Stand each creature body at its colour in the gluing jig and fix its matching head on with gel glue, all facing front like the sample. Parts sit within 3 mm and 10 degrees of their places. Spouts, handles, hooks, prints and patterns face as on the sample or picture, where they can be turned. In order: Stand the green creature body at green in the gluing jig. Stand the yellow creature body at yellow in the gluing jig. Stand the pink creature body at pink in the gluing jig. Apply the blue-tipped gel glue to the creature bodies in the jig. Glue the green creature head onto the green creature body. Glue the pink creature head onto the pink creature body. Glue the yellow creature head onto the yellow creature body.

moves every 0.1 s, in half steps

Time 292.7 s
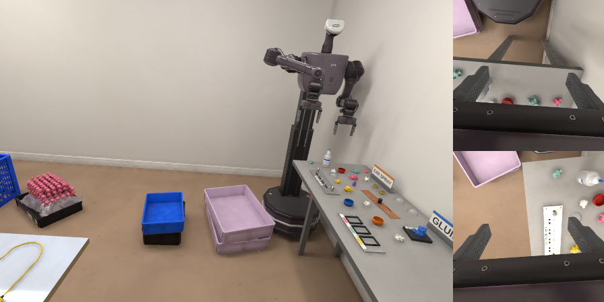C522 R633596626500600500600500501110e569506654 L713624665500600500600500501110e739580751

R501498502500500500460 L501500502500500500460
R504506505500492500460 L503504488500494500460
R510518507500480500460e514488492 L509512465500486500460
R517532508500464500500e524486485 L515526436500478500500
R524544509500448500460 L522538407500468500500
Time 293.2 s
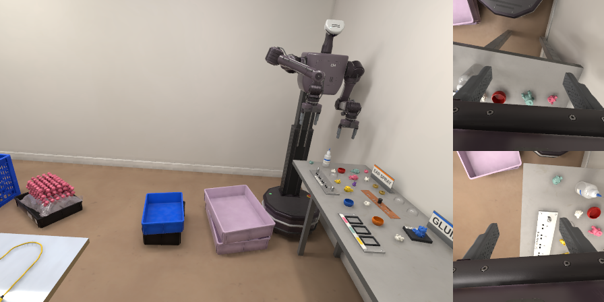C522 R635601627500600500598500522079e571504652 L715629654500600501599500514094e736584744

R527556512500438500460 L524548393498462501460
R528560514500436500471 L526554392497462499461
R528560514500436500500 L526560396499462498500
R529560516497434499500 L525564399498464501500
R527562516497434499500 L523566404498466501500
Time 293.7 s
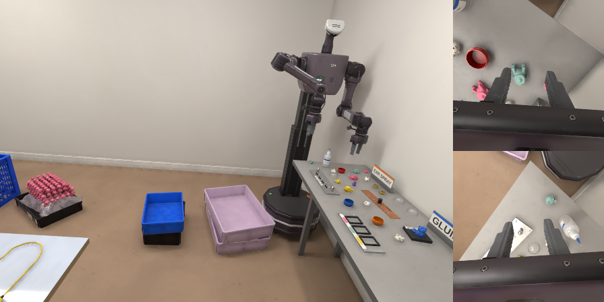C522 R643618630500600500566500575042e580511646 L722645624499600501588500548048e729592718

R527562516500434500500 L519568415497468499500
R528564514500436500500 L514562439497478499500
R528564514500436500500 L508550470497490499500
R529564516500434500500 L504532494497496499500
R529564516499434498500e533548492 L502512504
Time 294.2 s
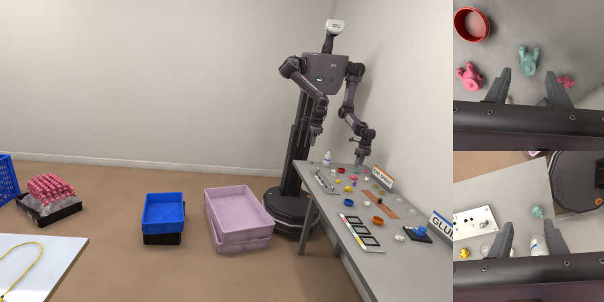C522 R651637634499600500509500600042e592520641 L724659613500600500580500560048e727591703

R527566516499436498500e533556496 L502502504500500500500
R525568513500436500500e538550496
R525568511500440500500e538554501 L498498501
R522564510497448499500e533554505
R515554509497464499500e519548509
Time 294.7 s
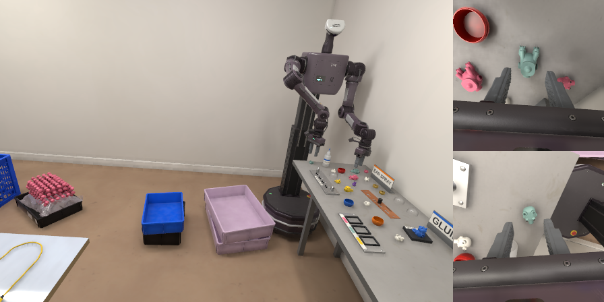C522 R657654636500600500459500591042e601535641 L725659613500600500580500560048e727591703

R505542506500484500500e511542510
R502524504500494500500
R499508503
hold
hold
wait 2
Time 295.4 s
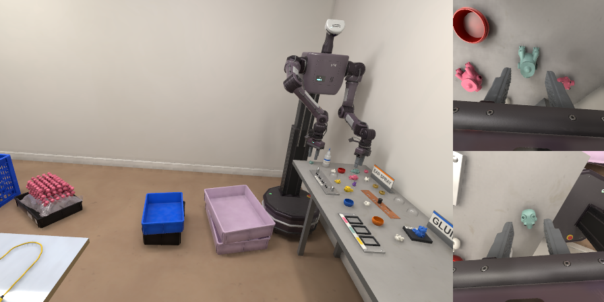C522 R658660637500600500452500588042e603541642 L725659613500600500580500560048e727591703

hold
R499496503 L499496503
hold
hold
R499502503 L501502502
R501514502 L501514502
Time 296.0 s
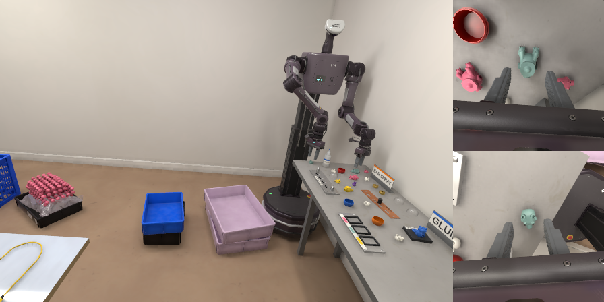C522 R658660637500600500452500588042e603541642 L724659613500600500580500560048e727591703

R502528504 L499528498
R502534504 L499534498
R501534502 L500534500
R499528503e501530513 L501528502
R499520503e495528513 L499520503
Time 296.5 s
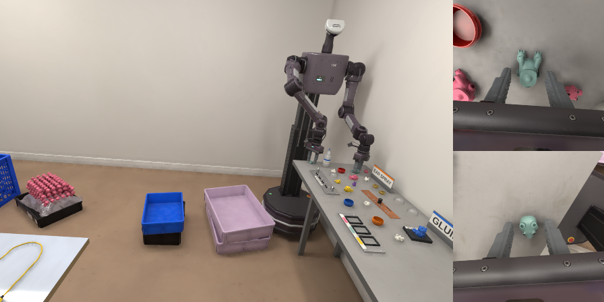C522 R658669637500600500452500588042e605547644 L725668613500600500580500560048e726591701

R498510501 L499510503
hold
hold
R499500503499500498478 L501498502500500500478
hold
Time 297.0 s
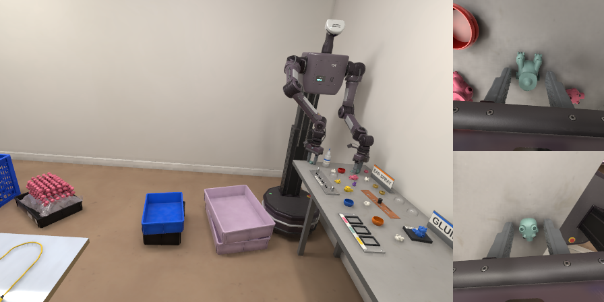C522 R658670637500600500452500588042e604549645 L725669613500600500580500560048e726591700

L499498503
hold
R501498502
hold
hold
R498498501500500500492 L499498503500500500492
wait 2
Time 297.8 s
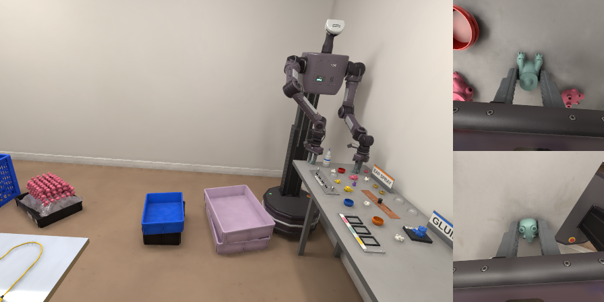C522 R658670637500600500452500588026e604549645 L725669613500600500580500560032e726591701

hold
R501474502 L500474500
R498446501500498500500 L499448503
R486428493500488500500 L494424507
R475422483500474500500 L483410512
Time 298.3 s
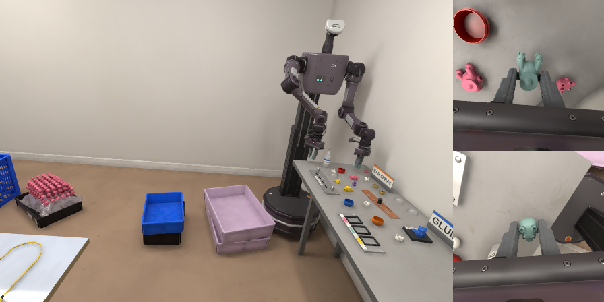C522 R656658636501600500446501584026e600543643 L724656613500600500580500560032e727591703

R455432468501456502500 L465412525
R440448455501442502500 L452428535
R433460449500436500500e456454504 L453450532
R433466449500434500500e453472512 L465466525500500500500
R432470447500434500500e459476512 L482482514
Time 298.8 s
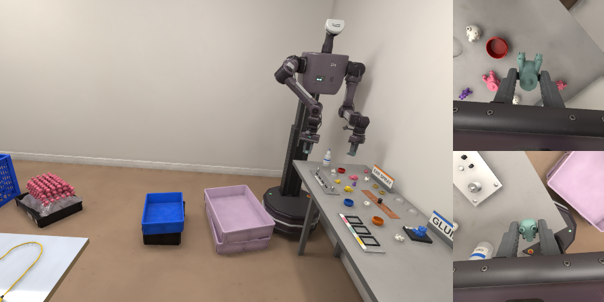C522 R639646622500600500409500542026e588529643 L713641620500600500580500560032e730591709

R435474448500434500500e461486515
R435476448498432501500e467486515 L501500502
R433478449498432501500e473484512
R433482449500432500500e486484504
R434486451500432500500
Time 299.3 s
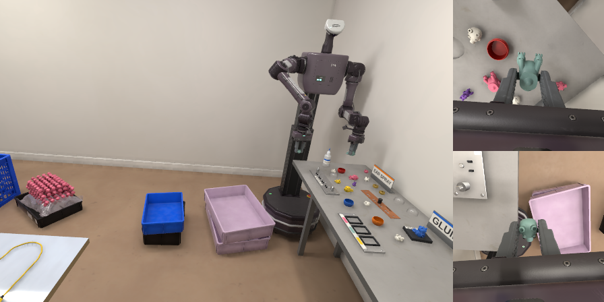C522 R621640607500600500402500478026e579524647 L713641620500600500580500560032e730591710

R437488447498434501500e496488502 L501498502
R441492452498440501500e498500501
R454494466500452500500e500506500
R470494478500468500500e502510499
R487496491498484501500e503512497
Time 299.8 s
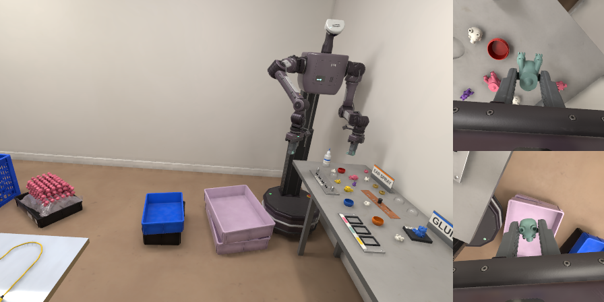C522 R608638597501600500421500439026e577523648 L713641620500600500580500560032e730591710

R497498499
hold
hold
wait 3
R503498503 L503500501
hold
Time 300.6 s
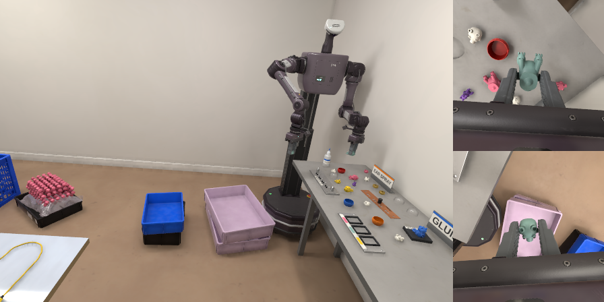C522 R608639597500600499421500438026e577523648 L713641620500600500580500560032e730591709

hold
hold
B498500500
B492499500
B482497500
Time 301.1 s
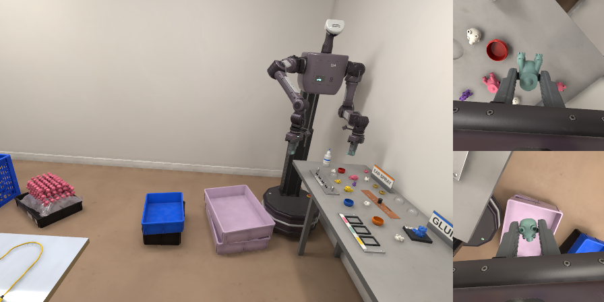C522 R608639598500600500421500438026e577523649 L713642622500600500580500560032e730591711

R500496509500500500500 B473496500
R499494512 B464495500
B457494500
B450493500
B444493500
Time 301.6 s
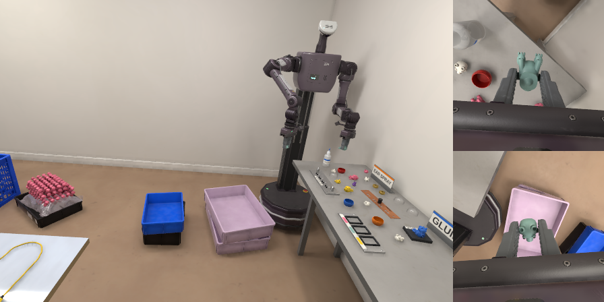C522 R604639622500600500421500438026e573523670 L709641646500600500580500560032e727591732

B440492500
B437491500
B435491500
B433491500
B433491500
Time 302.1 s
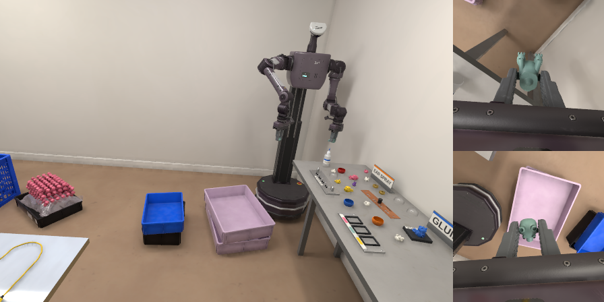C522 R599639658500600500421500438026e568523706 L704641682500600500580500560032e721591767

B435491500
B438492500
B442492500
B447493500
B454494500
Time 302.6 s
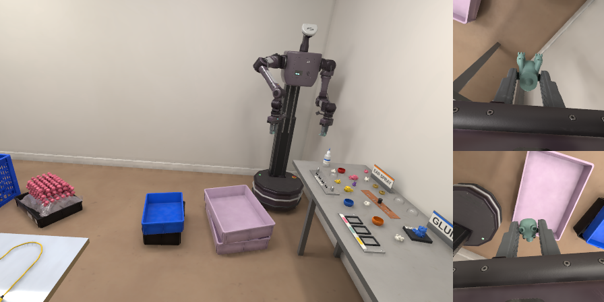C522 R594638691500600500421500438026e564523739 L699641715500600500580500560032e716591801

B461495499
B469495500
B478497500
B487498500
hold
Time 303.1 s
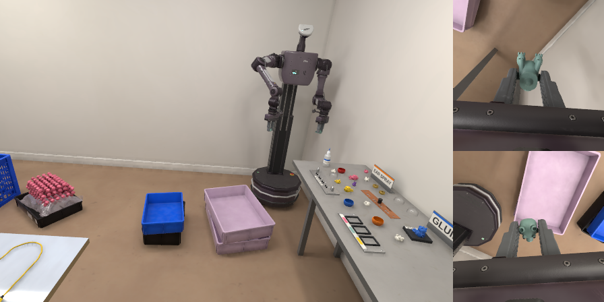C522 R592639704500600500421500438026e562523755 L697641728500600500580500560032e714591816

B496494501
B492485502
B486475504
B480467505
B475459505
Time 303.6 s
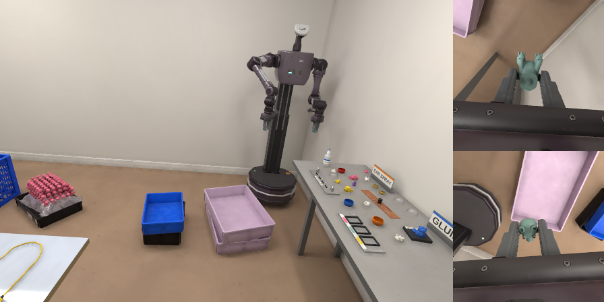C522 R585639708500600500422500437026e552523760 L689642733499600500579500561032e704591823

B472452506
B470448507
B468446508
B468445507
B469445507
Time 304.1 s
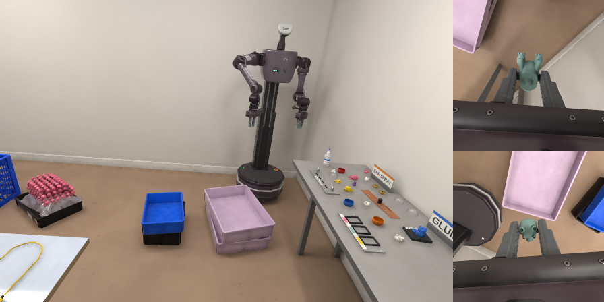C522 R558639723500600500424500435026e525523773 L662641750500600500578500563032e676591840

B470447507
B472452507
B475458506
B479465505
B484473504
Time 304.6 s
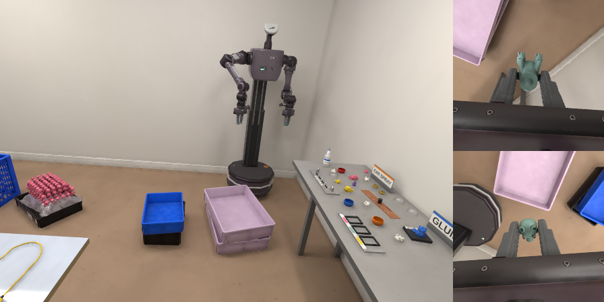C522 R533639736501600500425500433026e501523784 L637641766500600500576500565032e650591855

B490482502
B495491501
B499497501
B500496501
B500491501
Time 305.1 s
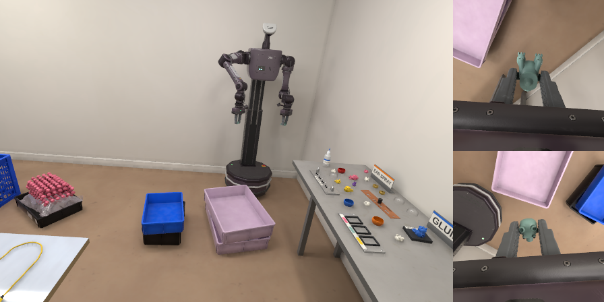C522 R531639737500600500426500433026e496523786 L634642767500600500576500565032e644591858

B500485501
B500480501
B500476501
B500472502
B500468503
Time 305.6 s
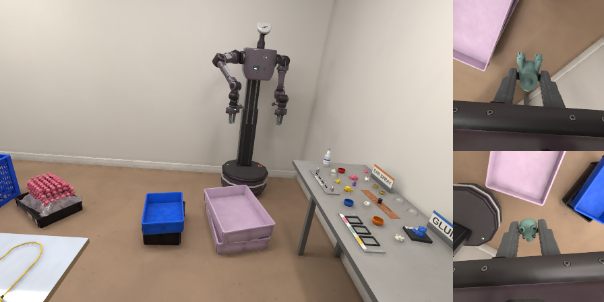C522 R518639736500600500426500433026e485523785 L621641767500600500575500566032e633591857

B500464503
B500461503
B500458503
B500454503
B500451504
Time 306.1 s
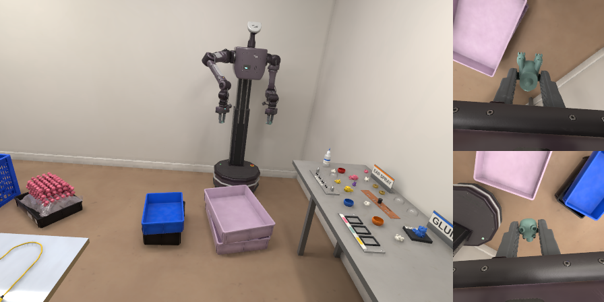C522 R496639733500600500427500432026e463523782 L599641766500600500575500567032e610591856

B500448504
B500446504
B500444504
B500442504
B500440505
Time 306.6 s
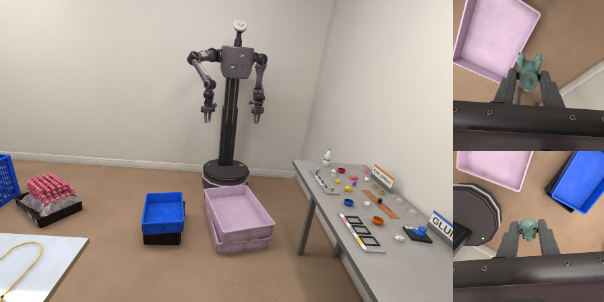C522 R467639729500600500428500430026e434523778 L569641763500600500573500568032e580591854

B500439505
B500438505
B500438504
B501438505
B501438505
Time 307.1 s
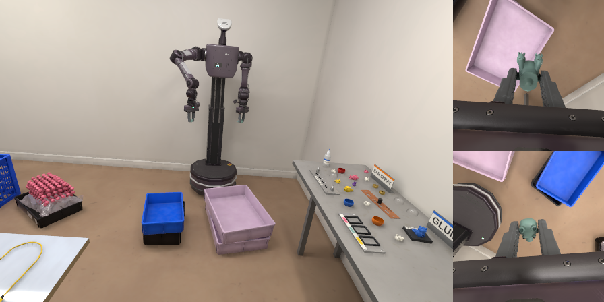C522 R438639725500600500429500429026e402523772 L540641761500600500572500569032e546591851

B500438505
B500439504
B500440504
L502498504 B500441504
B500443505
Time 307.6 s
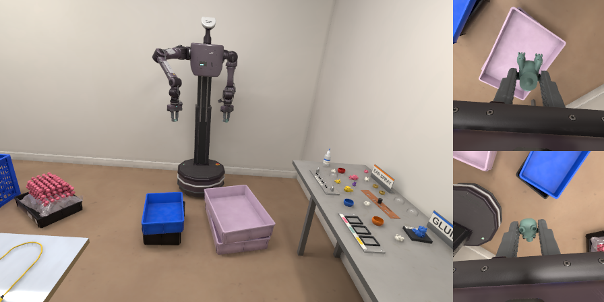C522 R404639719501600500431500428026e369523766 L505641757500600500571500571032e513591848

B500445505
B500448504
B500451503
B500454503
B500456504
